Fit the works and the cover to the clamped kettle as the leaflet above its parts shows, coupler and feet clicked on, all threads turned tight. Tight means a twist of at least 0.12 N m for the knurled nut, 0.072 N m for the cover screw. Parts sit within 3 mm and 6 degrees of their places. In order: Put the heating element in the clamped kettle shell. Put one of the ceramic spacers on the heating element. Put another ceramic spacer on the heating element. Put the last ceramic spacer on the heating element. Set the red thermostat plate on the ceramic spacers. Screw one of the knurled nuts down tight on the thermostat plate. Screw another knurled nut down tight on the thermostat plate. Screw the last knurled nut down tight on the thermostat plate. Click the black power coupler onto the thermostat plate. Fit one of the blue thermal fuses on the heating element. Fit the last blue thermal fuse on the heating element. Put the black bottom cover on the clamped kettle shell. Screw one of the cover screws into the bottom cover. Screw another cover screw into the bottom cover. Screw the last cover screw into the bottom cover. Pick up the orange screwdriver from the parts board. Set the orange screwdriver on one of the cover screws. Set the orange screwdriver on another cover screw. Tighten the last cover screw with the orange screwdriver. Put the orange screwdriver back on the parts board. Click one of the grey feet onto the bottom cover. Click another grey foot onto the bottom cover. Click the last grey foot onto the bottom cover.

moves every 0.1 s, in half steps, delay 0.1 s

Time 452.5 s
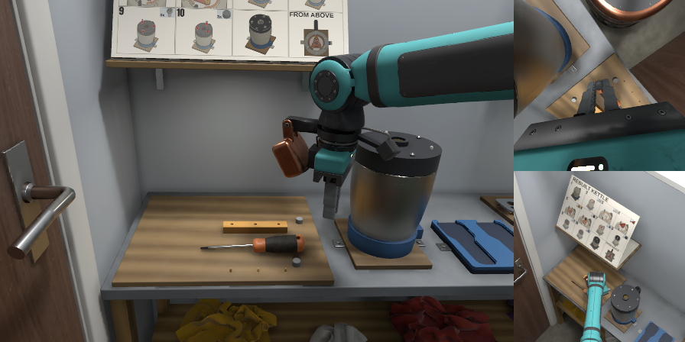C524 R540583393502600501459501409015

R570376480500500500500
R578382489499500503500
R587396503
R593410517
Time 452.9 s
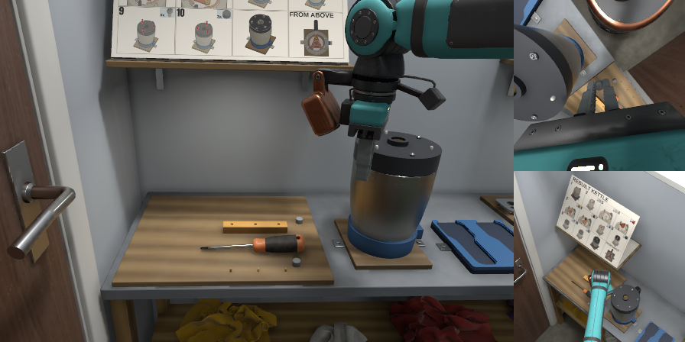C524 R551563390501600500459501409015

R601432534500502500500
R607452548
R607472557500500500500
R600486560
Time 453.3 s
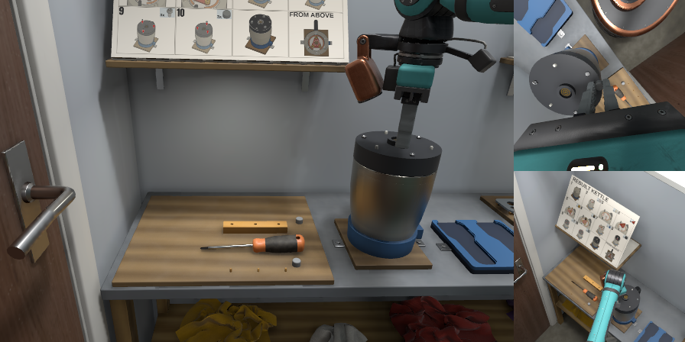C524 R568552395500600500458500409015

R587498555
R570508543
R546516528
R522522514
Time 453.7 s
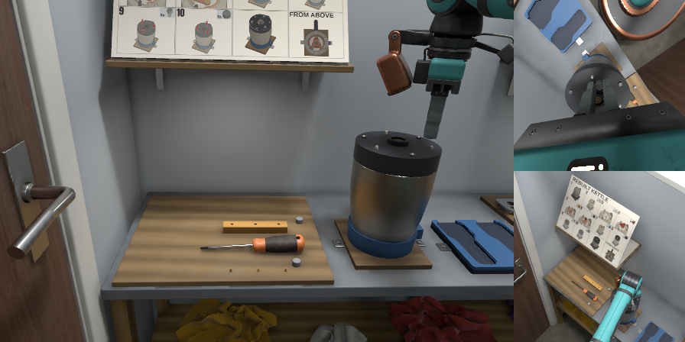C524 R582551404500600500459500409015

R507516506
hold
hold
hold
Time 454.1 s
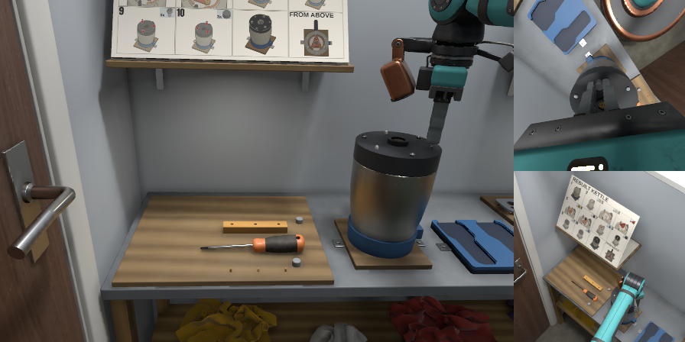C524 R583554405500600500459500409015

R501502497
R501506497
R501510497
R500510500
R500510500
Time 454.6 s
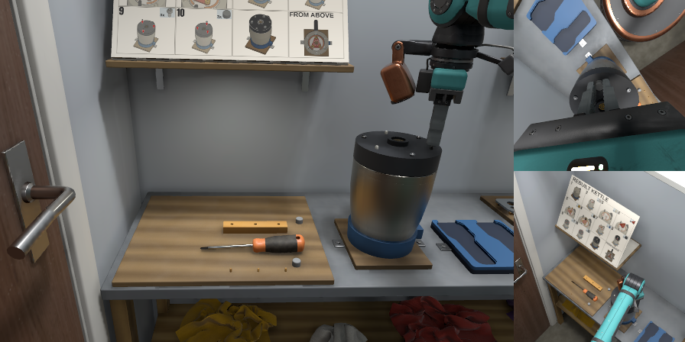C524 R584555405500600500459500409015

R499510498
hold
hold
hold
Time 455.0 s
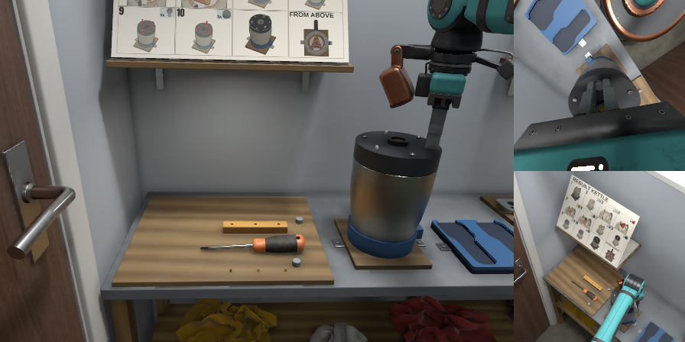C524 R584557405500600500459500409015

R501506497
R501512497
R499518498
R499526498
R499530498
R499534498
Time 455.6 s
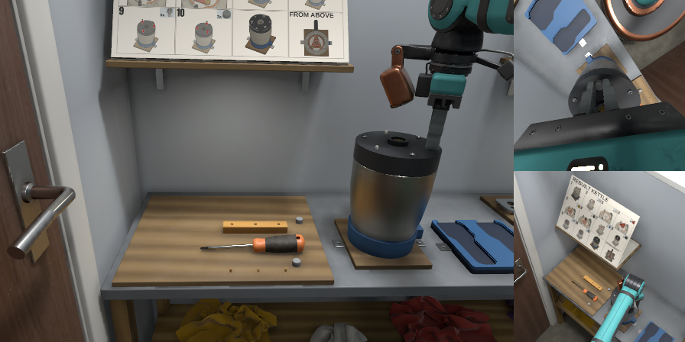C524 R584557405500600501459501409015

R501534497
hold
hold
hold
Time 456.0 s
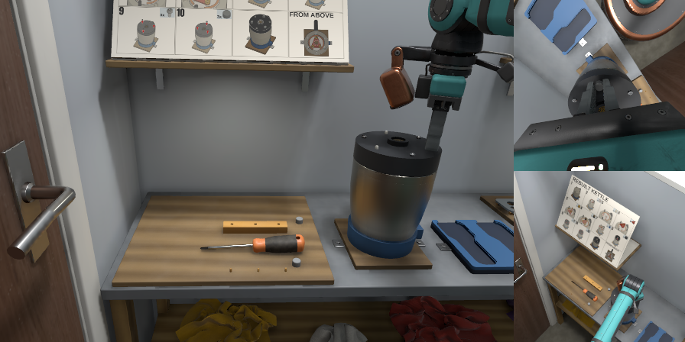C524 R584558405500600501459501409015

hold
R499526498
R499522498
R499512498
R501502497
R501496497
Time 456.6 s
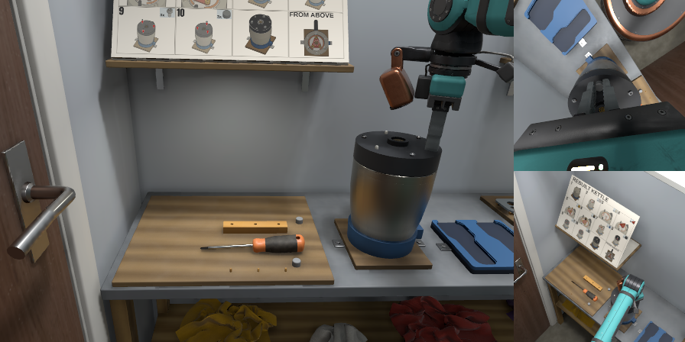C524 R584558405500600500459501409015

R501492497
hold
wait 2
R501492497500500500510
R501492497500500500508
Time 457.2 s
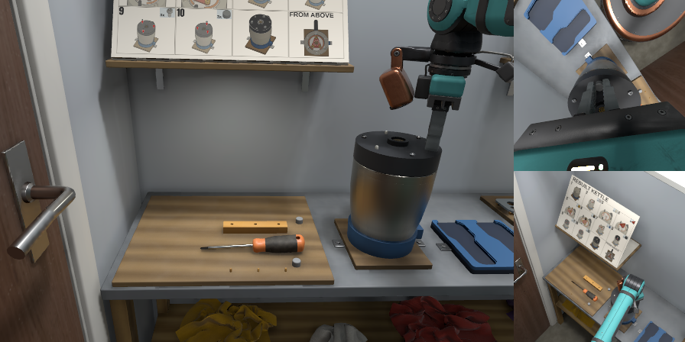C524 R584558405500600500459500409015

hold
hold
hold
hold
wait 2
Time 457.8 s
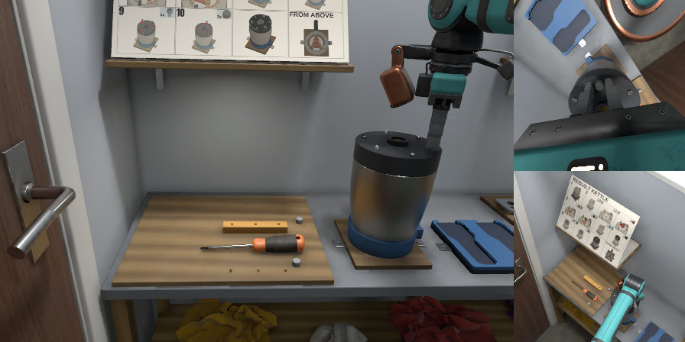C524 R584557405500600500459500409023

R499500498
hold
hold
R499498498
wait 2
R499490498
R498482496500502500500
R489470490500504500500
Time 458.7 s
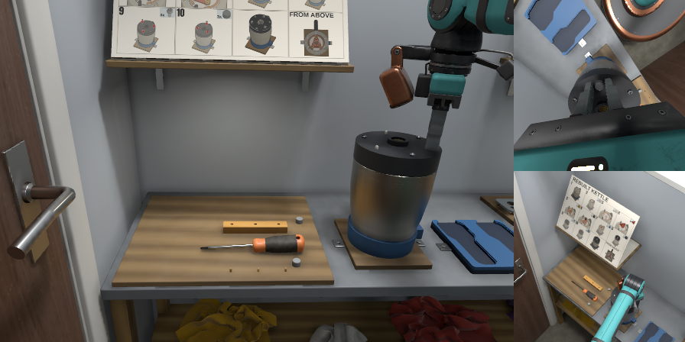C524 R583557405500600500459500409023

R476466480501510502500
R456470467503516501500
R441480455503522501508
R422496443502528499500
